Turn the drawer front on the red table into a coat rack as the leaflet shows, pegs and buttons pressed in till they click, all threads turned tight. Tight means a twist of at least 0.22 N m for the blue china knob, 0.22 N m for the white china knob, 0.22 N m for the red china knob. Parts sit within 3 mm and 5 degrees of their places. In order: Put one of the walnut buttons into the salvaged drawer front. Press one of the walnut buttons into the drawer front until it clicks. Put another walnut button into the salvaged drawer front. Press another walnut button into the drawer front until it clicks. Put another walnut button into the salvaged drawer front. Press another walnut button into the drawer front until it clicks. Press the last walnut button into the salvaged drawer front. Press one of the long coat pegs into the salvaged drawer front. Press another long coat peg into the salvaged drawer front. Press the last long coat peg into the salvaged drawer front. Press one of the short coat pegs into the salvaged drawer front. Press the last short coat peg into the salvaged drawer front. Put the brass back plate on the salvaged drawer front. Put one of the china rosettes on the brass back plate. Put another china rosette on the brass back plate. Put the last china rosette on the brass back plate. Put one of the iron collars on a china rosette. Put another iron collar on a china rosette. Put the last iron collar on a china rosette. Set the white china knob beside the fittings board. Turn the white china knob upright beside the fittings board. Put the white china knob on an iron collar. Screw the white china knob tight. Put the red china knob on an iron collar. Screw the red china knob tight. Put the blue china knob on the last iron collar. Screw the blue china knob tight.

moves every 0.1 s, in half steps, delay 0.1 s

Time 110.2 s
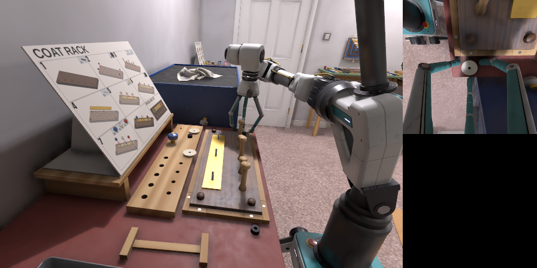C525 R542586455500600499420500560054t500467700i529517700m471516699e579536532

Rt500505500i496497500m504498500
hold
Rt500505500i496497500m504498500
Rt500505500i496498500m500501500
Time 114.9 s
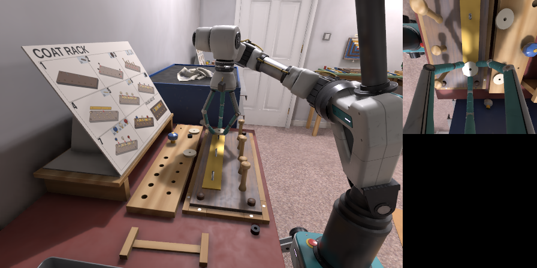C525 R515574422500600499420500560037t500478699i521512699m476515699e544515505

hold
Ri494493498m502497499
hold
hold
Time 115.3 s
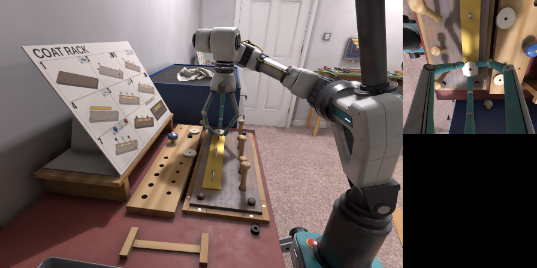C525 R515574422500600499420500560037t500478699i521512699m476514699e544516505

R501508497
R502516496
R503524498m503500500
R502522499
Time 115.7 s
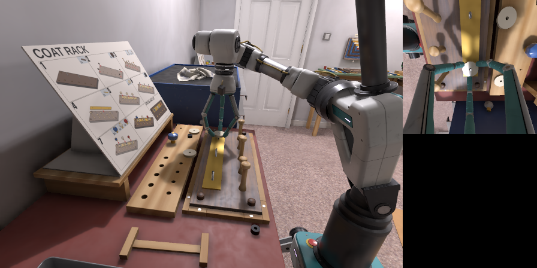C525 R515577422500600499420500560037t500478699i521512699m476514699e544517505

R502518499t500504499i495495498m502500500
R502512499t500503500i496497499m501500500
Rt500501500i499499500m501500500
Rt500499500i501500500m499500500
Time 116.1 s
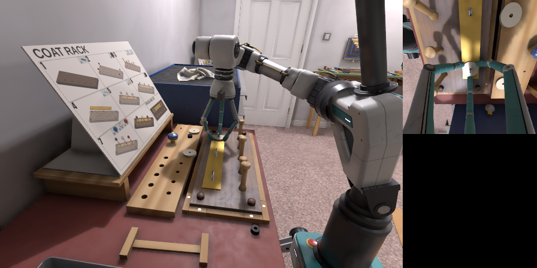C525 R515580422500600499420500560037t500477699i522512699m476514699e544518506

Rm499501500
Rt500498500i502501500m498501500
Rt500498500i502501500m497502500
Rt500493500i506503500m494504500
Rt500492500i508505500m492505500
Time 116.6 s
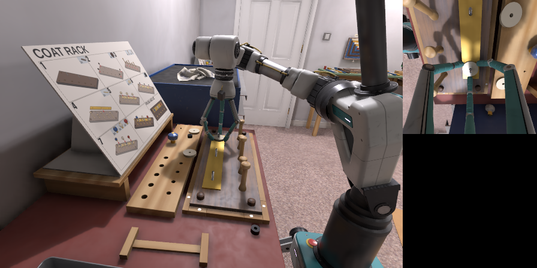C525 R515580422500600499420500560042t500475699i523513699m474515699e544518506

Ri508505500m492504500
Rt500497500m493503501
Ri500500501m499500501
Ri498499500m503498500
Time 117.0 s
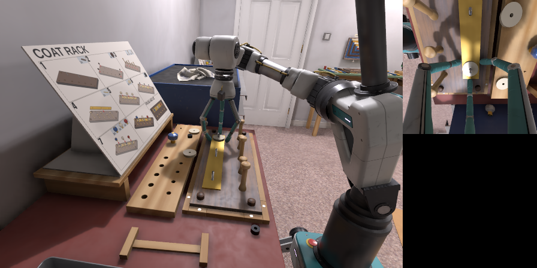C525 R515580422500600499420500560061t500467699i532518699m465520699e544518506

Rm506497500
hold
Ri499500500
Rm502499500
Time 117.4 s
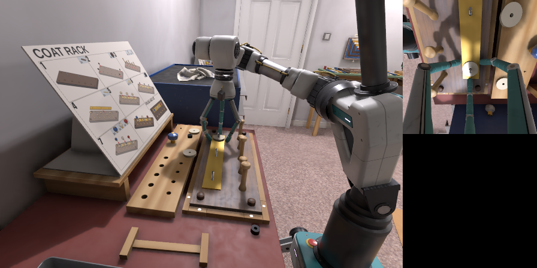C525 R515580422500600499420500560056t500467699i529517699m469518700e544518506

R502494496m503499500
R502474496m503498500
R496452500e506480499
R467448522m501499500e509486504
R435460546e513494511
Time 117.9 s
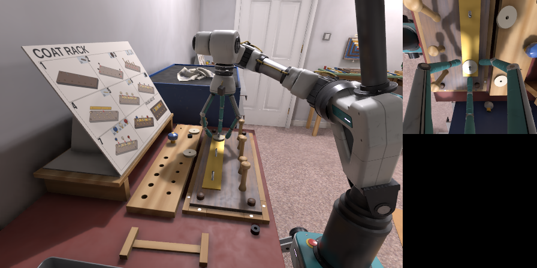C525 R514574423499600499420500560053t500467699i529517699m472516700e544516505

R405482567502510499500
R397498574502518499500m499501500
R413508562502524499500
R436510545501526502500
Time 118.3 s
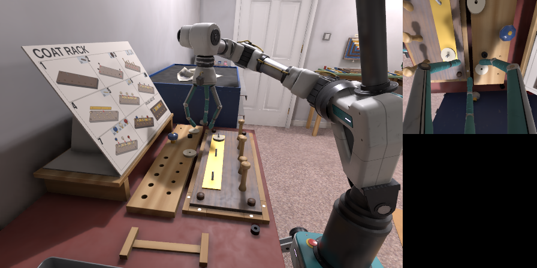C525 R496573435501600499425501567054t500467699i529517699m471517700e545517507

R465510523501518502500
R486510508
hold
hold
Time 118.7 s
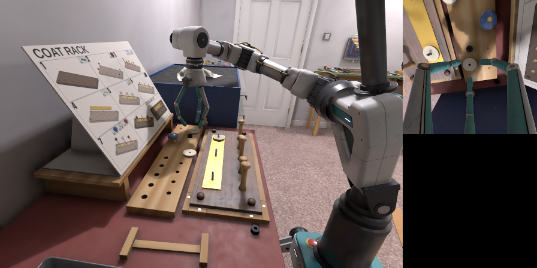C525 R492575438501600500431501572054t500467699i529517699m471517700e545518507

hold
R503506498501500502500
R505514497501502502500
R505520497
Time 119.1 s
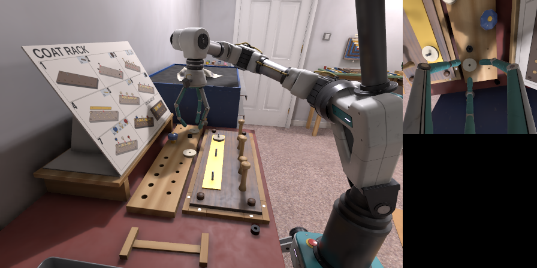C525 R492576438500600500431500573054t500467699i529517699m471517700e545519508

R502520496
R501520497
R502518499
R502516499
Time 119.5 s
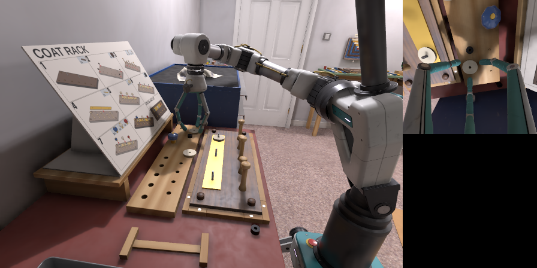C525 R492580438500600500432500573054t500467699i529517699m471517700e545521508

R502510499
hold
R501502497
Rt500505500i496498500m504498500
hold
